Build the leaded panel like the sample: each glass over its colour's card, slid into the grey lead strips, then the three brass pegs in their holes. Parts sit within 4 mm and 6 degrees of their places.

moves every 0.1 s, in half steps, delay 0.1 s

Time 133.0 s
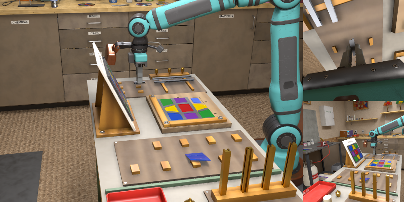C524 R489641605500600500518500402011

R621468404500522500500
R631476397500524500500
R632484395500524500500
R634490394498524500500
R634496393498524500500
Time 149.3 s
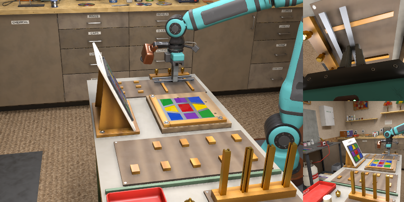C524 R525645620500600500520500402012

R503474496500502500497
R510462482500514500497
R518456461500532500497
R531456431500552500497
R545460403500568502497
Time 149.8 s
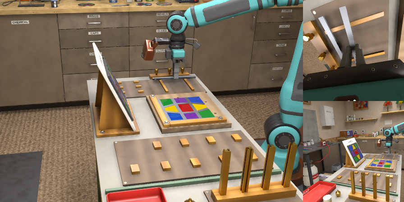C524 R527640617500600500511500401012

R553468386500578502497
R557474377500584500497
R556482374500584500497
R557488372500584500497
R556492372498584501497
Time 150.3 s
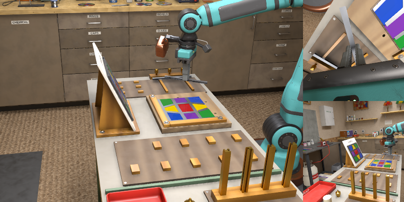C524 R536635595500600501460501409012

R558496371498586501497
R559500372497586499497
R557506373499584498497
R555510379499580499497
R549516389498574499497
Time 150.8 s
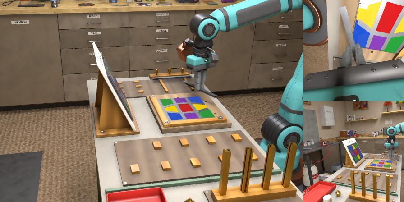C524 R547635570500600501416500445012

R539524412498562499497
R529528436498548499497
R517524464498530499504
hold
hold
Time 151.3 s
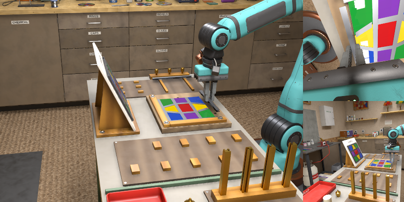C524 R553640556500600501402500478011

hold
hold
R502510500
R502522500
R503526496
R503522495
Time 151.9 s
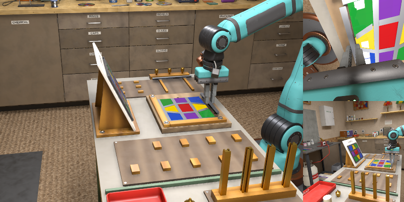C524 R553641555500600500402500479011

R503512495
R503506496500500500510
R502502498500500500504
R500500500
R495500497
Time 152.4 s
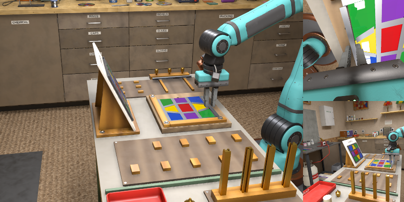C524 R554644554500600500402500479015

R489500496
R485500495
R485500495
R488500498
R494500499
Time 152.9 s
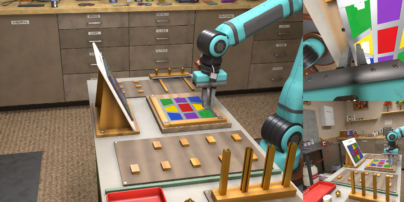C524 R551644553500600500402501479015

hold
hold
R502498500500500502503
R504496501
R506486501
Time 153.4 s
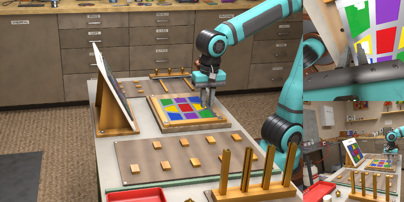C524 R551644553500600500402501479019

R505472505500498500500
R497460524500486500500
R487456550500468500500
R476460587500446500503
R468466618500430500500
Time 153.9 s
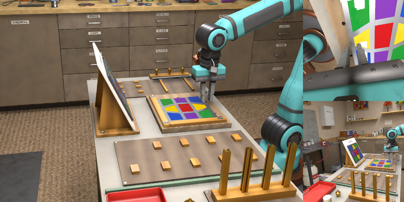C524 R550639557500600500404500471020

R462476639500420500500
R459482649500416500500
R459488653499416502500
R458490655500414503500
R457494654501414501500
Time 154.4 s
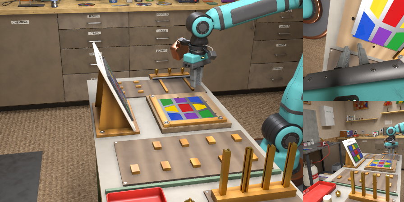C524 R543635583501600499432500426022

R458498655503414503500
R458504654503414501500
R458508653503414501500
R460514647503418501500
R462520635502424502500
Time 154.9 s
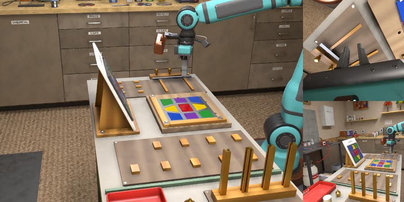C524 R534635613500600499484499401022

R471526610502436502500
R478528580502450500500
R488522547502470500500
hold
R500504508
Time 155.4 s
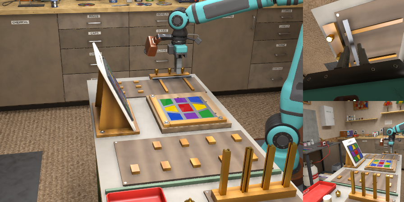C524 R529640631500600500521500402022

hold
hold
hold
R481512494
R463524490
R463528490500498500500
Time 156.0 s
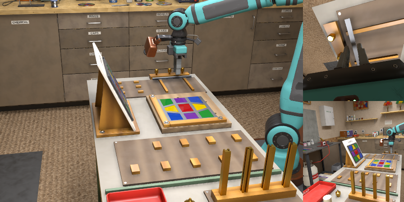C524 R528641631500600500521500402022

R477524493
hold
R500504500500500502500
hold
hold
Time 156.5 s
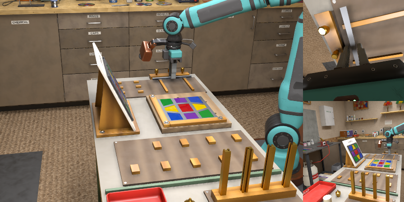C524 R523645630500600500522500402022

hold
R502498498500500500486
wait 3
R502496498
R502486498
R503474497
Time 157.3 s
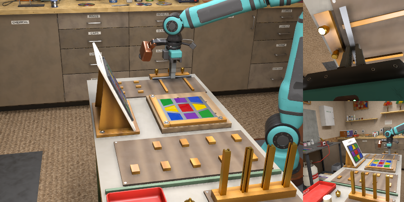C524 R523645630500600500522500402011

R504460480
R506452454
R509450416
R510454381
R511466359
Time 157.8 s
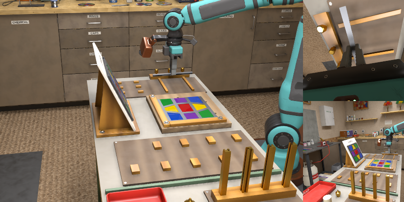C524 R524639625500600500522500402011

R514476347498502500500
R515488343
R515496343
R515506350
R512516361
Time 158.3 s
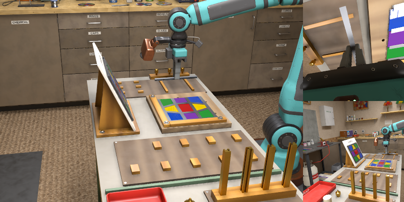C524 R526635597500600501521501402011

R510526390
R507532422
R506526456
hold
hold
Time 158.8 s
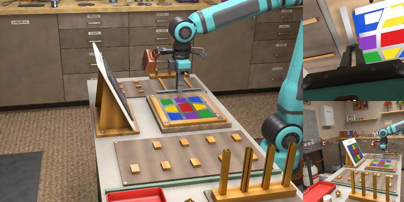C524 R527639576500600500521500402011

hold
hold
R500510500
R500520500500502500500
R498526500
R496522499
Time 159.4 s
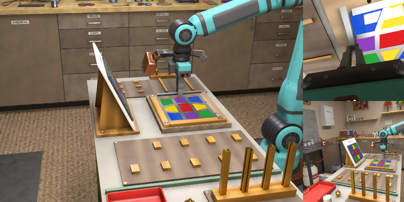C524 R527641575500600500521500402011

R496514499
R498506500500500502510
R500502500500500502504
R502500498
R504500493
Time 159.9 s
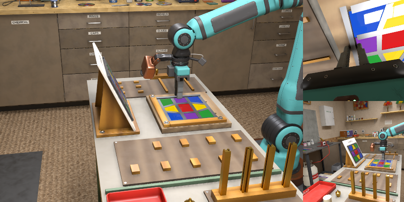C524 R527644575500600500520500402016

R505498487
R506498483
R505500485
R504500489
hold
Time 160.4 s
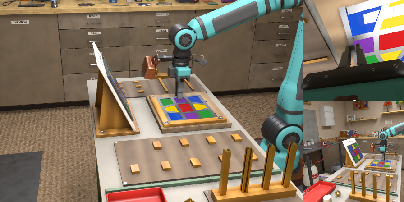C524 R527644573500600500520500402015

R503500496500500500500
hold
hold
R502498500500500500504
R502496502
R502484502
